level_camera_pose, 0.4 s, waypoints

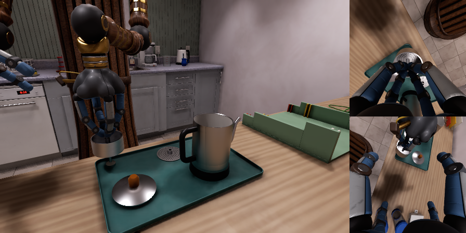R -389 113 380, 61 78 13, 9 10 -99, 195, tips 0 -110 179, 109 0 179, 0 109 179, -109 0 179. L -203 234 494, 0 100 0, -62 0 78, 3, tips 0 12 179, 12 0 180, 0 -11 179, -11 0 179. Camera 363, 0 36 93, 100 0 0
R403528345561578513509510401195t500500500i500500500m500500500r500500500 L449558374500600500438500578003t500500500i500500500m500500500r500500500

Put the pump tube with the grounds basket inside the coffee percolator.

L454550373500600500438500578000t500484490i478500485m500522485r522500485
